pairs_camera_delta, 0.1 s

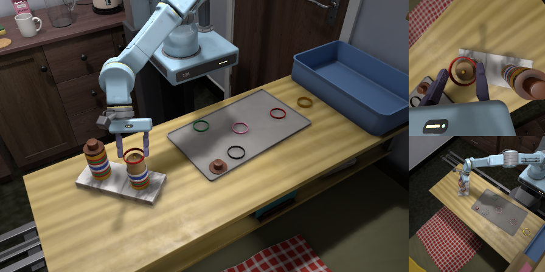R -211 43 890, 4 99 10, -100 4 -2, 55. Base. Camera 775, -2 -74 -68

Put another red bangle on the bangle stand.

position x=+0 y=+10 z=+9 grip=-5 | base forward=+0 left=+0 turn_left=+0.0
